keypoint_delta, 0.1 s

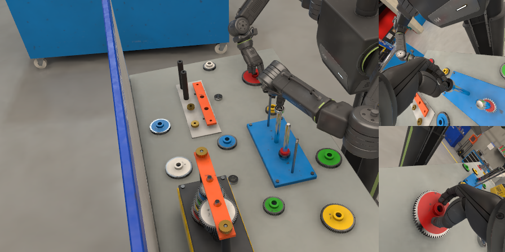R 190 1024 1344, 0 100 0, 53 0 -85, 39, tips 13 13 104, 20 65 105, 5 65 105, -8 34 56, -18 33 51. L 218 860 960, 0 100 -2, -31 -2 -95, 2, tips 14 -35 101, 19 -48 103, 5 -50 103, -8 -33 55, -18 -33 49. Base. Camera 1047, -6 70 72, 100 8 0

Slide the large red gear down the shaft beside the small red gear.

R500502501497501503502501496t500500500i500500500m501501500r500499500l500500500 L499502500495501486504501514t499510504i501494502m500496502r500500501l500500500
